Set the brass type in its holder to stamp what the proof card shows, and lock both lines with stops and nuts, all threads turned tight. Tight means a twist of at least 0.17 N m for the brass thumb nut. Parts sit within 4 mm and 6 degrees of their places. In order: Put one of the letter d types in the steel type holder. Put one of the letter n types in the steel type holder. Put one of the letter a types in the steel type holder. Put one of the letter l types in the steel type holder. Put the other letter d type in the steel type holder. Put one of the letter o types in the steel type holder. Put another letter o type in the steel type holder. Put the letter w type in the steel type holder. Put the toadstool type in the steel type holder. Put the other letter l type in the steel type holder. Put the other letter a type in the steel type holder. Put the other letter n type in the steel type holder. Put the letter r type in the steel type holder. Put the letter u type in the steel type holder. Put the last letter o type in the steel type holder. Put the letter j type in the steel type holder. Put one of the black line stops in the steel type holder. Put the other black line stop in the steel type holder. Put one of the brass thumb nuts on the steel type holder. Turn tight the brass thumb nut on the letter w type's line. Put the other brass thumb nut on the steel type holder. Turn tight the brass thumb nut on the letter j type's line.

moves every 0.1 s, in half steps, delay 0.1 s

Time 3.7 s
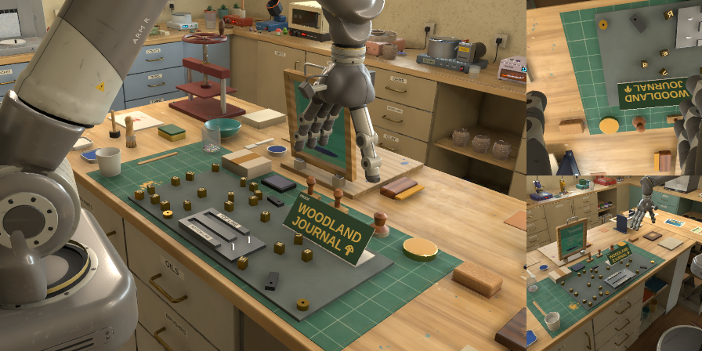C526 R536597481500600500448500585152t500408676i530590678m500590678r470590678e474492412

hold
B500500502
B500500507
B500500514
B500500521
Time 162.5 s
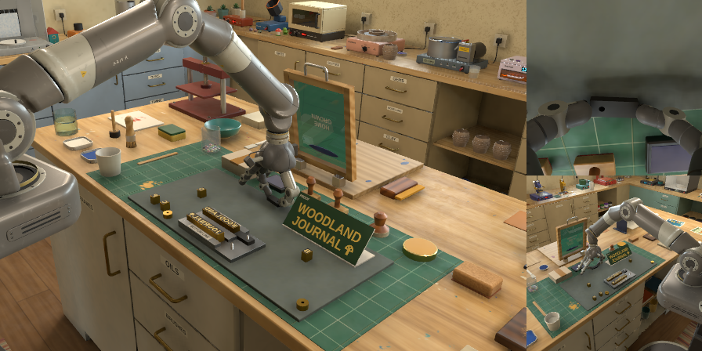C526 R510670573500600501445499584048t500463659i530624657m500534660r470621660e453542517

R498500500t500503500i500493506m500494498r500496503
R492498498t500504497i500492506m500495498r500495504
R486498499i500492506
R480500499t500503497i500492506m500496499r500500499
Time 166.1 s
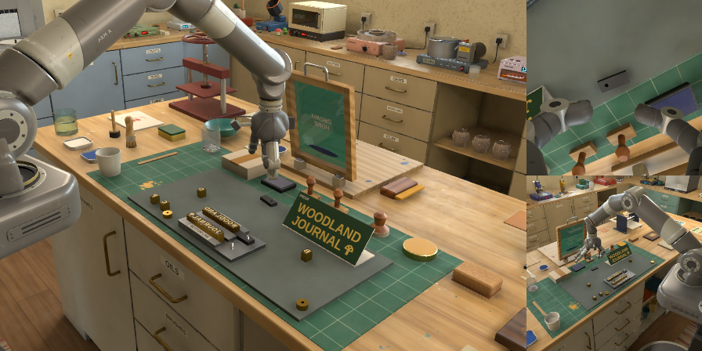C526 R505649573501600501507499600042t500466659i530624658m500531660r470623658e440526519

R500500500500610500500t500503499m500498499
R500502500500610500500t500504499i500499501m500495498r500496503
R500500500500610500500t500501500i500501499m500499500r500499500e466516532
R500498500500610500500t500502499i500499500m500496499r500498502
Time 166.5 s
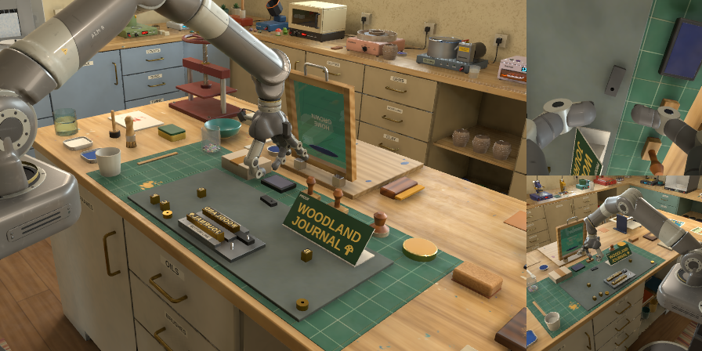C526 R504649573501600500579499561034t500469657i530623658m500527659r470622659e434529525

R500500500500610498500t500499500i500502498m500500501r500503498
R502500498500610498500t500502499i500501499m500497499r500499501
R500500498500610500500t500500501i500504496m500500501r500501499
R500500500500610500500t500502499i500502498m500496499r500498501
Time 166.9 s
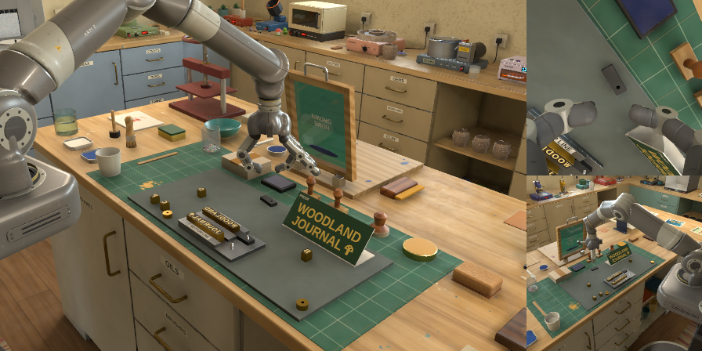C526 R505648572501600499598498481032t500470657i530621660m500525659r470623659e427533531

R500502500500610500500t500501501i500505496m500501501r500502498
R500502500500610500500
R500500498500610498500
R500500500500610498500i500501499
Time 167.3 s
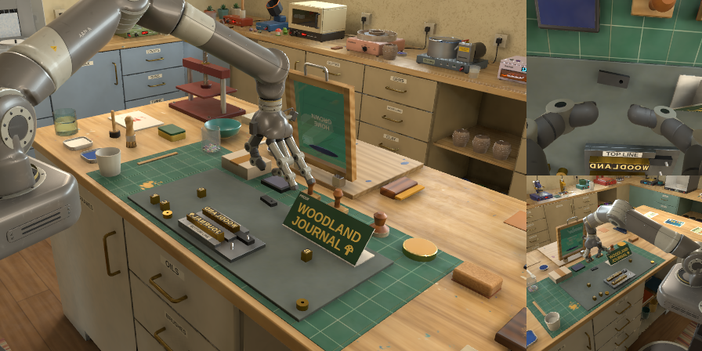C526 R505649573500600499550499413031t500471658i530624658m500525660r470624657e422539536

R500500500500610500500m500501500e475536523
R500500500500610500500
R500500500500610498500
R500500500500606498500
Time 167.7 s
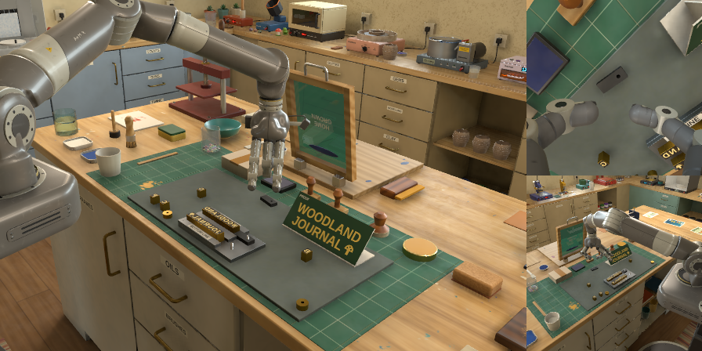C526 R505648573500600499468499405032t500471658i530625657m500526660r470624657e417546541

R500504498500590500500
R500512500500568500500
R502540500500540500500
R500568500500518500500
